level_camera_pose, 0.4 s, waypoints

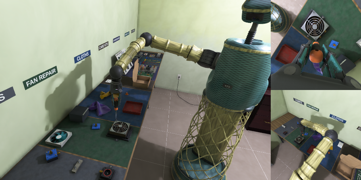R -104 621 940, 0 100 -1, -98 -1 -18, 31. Base. Camera 858, 3 48 88, 100 -6 0
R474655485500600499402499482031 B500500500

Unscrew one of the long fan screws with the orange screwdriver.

R474657485500600499420499440000
